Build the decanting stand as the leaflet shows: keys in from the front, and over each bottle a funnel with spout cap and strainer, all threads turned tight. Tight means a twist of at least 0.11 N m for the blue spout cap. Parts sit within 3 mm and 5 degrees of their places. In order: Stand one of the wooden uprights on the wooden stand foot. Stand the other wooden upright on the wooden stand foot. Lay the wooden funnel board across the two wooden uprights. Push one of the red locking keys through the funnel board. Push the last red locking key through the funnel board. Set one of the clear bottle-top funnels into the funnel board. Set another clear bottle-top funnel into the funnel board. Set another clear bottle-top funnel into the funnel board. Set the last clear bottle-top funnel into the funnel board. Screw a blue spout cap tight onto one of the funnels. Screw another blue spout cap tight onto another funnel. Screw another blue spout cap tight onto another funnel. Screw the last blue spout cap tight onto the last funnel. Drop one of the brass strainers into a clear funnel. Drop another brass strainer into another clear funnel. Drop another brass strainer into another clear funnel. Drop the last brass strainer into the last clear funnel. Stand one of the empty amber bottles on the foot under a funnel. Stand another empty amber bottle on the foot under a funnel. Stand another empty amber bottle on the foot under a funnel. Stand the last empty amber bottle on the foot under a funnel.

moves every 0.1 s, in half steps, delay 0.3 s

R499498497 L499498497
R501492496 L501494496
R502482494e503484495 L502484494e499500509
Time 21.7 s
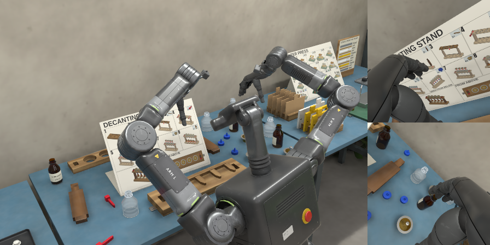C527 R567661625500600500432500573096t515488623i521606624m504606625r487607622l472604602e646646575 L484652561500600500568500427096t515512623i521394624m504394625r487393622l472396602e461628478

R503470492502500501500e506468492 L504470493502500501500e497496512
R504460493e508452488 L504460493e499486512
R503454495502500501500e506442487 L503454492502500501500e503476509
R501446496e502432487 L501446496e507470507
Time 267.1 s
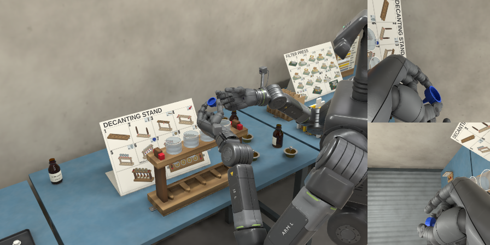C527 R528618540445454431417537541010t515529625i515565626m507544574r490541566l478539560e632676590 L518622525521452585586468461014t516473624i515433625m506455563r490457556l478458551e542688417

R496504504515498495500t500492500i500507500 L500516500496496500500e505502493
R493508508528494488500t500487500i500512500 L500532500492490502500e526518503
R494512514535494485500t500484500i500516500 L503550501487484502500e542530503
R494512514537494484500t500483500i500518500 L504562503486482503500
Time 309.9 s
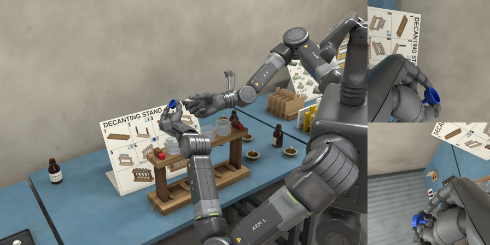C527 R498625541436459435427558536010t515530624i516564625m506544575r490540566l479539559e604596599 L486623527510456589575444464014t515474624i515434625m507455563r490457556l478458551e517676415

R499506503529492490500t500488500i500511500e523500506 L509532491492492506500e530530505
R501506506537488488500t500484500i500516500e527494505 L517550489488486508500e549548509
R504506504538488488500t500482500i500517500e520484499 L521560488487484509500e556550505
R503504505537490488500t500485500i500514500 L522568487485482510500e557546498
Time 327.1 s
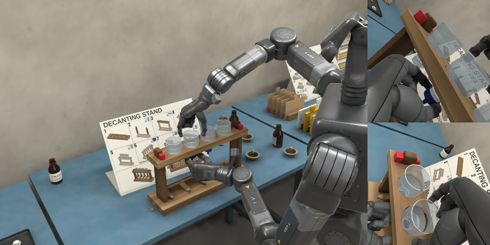C527 R501661547501600499400501502044t515506624i515587626m506543574r490540566l478539560e587593591 L500684545463500593593500537014t515474624i515435625m507455563r490457556l478458551e560700437

Rt500505500i500496500
Ri500496500
hold
Rt500504500i500496500 L501498497
Rt500504500i500501500
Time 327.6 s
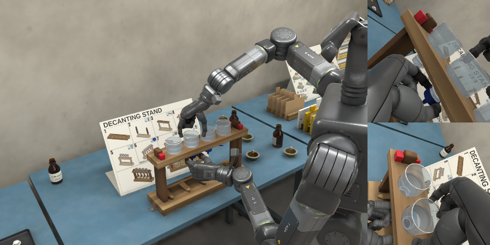C527 R501662547501600499400501502043t515507624i515587626m506543574r490540566l478539560e588594591 L500684545463500593593500537014t515474624i515435625m507455563r490457556l478458551e560700437

Ri500501500
Rt500503500
Rt500503500
Rt500504500i500501500
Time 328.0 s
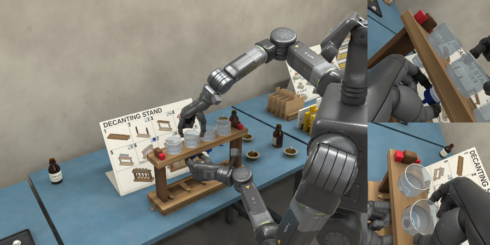C527 R501662547501600499400501502036t515513624i515584626m506543574r490540566l478539560e587593591 L500684545463500593593500537014t515474624i515435625m507455563r490457556l478458551e560700437

Rt500502500i500497500
Rt501509499i501488499m500500498r500500498l501501498
Rt502516497i502480498m500500497r500500497
R499498498500512500500t502519497i502480498m500500497r500500497l501500497
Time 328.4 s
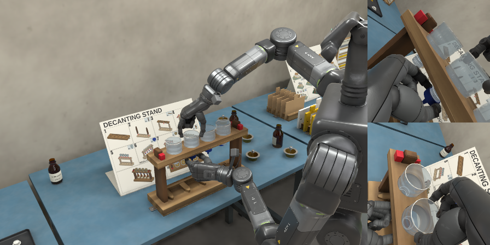C527 R501662547501600499400501502034t515516624i515586626m506543574r490540566l478539560e587594591 L500684545463500593593500537014t515474624i515435625m507455563r490457556l478458551e560700437

R499498498500534500500t501521496i501479497m500500497r500500497l501500497e485482483
R501498497502562499500i501479497m500500497r500500497
R501498497502590499500m500500497r500500497l500500498
R501498497502606499500t502520496m500500497r500500497l500500498
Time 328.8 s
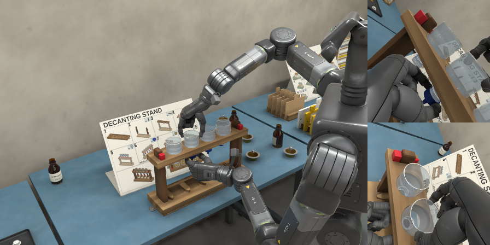C527 R501662547501600499400501508030t515517624i516582625m506543571r490540563l479539557e587593591 L500684545463500593593500537014t515474624i515435625m507455563r490457556l478458551e560700437

R501496497503610501500
R502496499502612499500m500500497r500501497l500501498e430488423
R500498500502610499500
R500498500502610499500m500500497l500501498 L501498497
